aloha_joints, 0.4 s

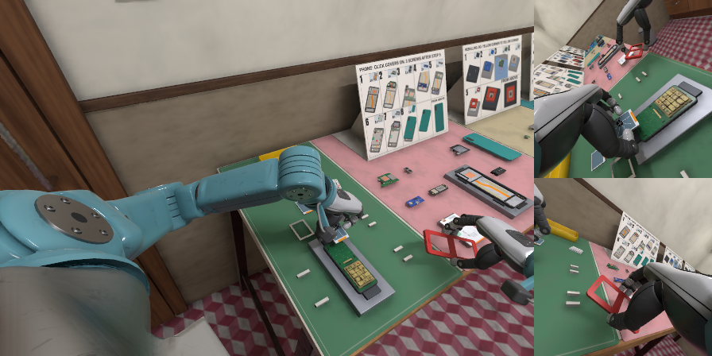R joints 101 24 -114 82 -127 10 -120, 631 6 58, 12 39 -91, 76 56 33, 45, tips 14 17 124, 21 76 126, 4 77 125. L joints 41 42 -33 128 36 -88 35, 484 191 53, 0 0 -100, -96 27 0, 19, tips 17 -22 107, 17 -69 108, 6 -44 63. Torso joints 230. Base. Camera 158 62 489, 51 55 -66, 73 -68 0
[0.708, 0.737, -0.584, 2.230, 0.632, -1.531, 0.612, 0.20, 0.017, -0.022, 0.107, 0.017, -0.069, 0.108, 0.006, -0.044, 0.063, 1.759, 0.412, -1.996, 1.425, -2.225, 0.180, -2.092, 0.47, 0.014, 0.017, 0.124, 0.021, 0.076, 0.126, 0.004, 0.077, 0.125, 0.230, 0.000, 0.000, 0.000]

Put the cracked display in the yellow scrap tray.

[0.716, 0.885, -0.483, 2.041, 0.763, -1.377, 0.393, 0.04, 0.017, -0.025, 0.105, 0.018, -0.063, 0.105, 0.006, -0.044, 0.063, 1.759, 0.412, -1.996, 1.425, -2.225, 0.181, -2.092, 0.31, 0.016, 0.035, 0.121, 0.022, 0.065, 0.124, 0.004, 0.070, 0.123, 0.230, 0.000, 0.000, 0.000]
